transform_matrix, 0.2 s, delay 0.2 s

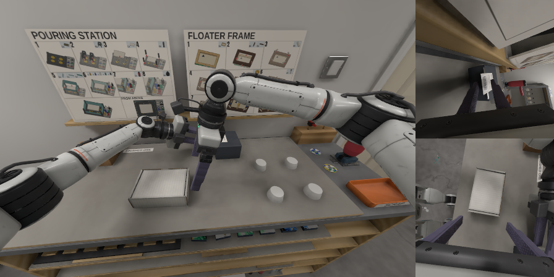R 461 -40 960, 3 25 -97, 99 -13 0, 128. L 647 -117 935, 16 -89 -42, -5 -44 90, 36. Base. Head -12 35. Camera 156 -18 1291, 80 -16 -58, -20 -98 0
right matrix: 0.123 0.992 0.034 0.461 0.959 -0.127 0.255 -0.040 0.257 0.001 -0.966 0.960; gripper: 0.128
left matrix: 0.987 -0.048 0.156 0.647 0.120 -0.435 -0.892 -0.117 0.111 0.899 -0.424 0.935; gripper: 0.036
base: 0.000 0.000 0.000
head: -0.201 0.619

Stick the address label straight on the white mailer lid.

left matrix: 0.986 -0.047 0.162 0.648 0.125 -0.436 -0.891 -0.118 0.113 0.899 -0.424 0.940; gripper: 0.014
head: -0.200 0.619
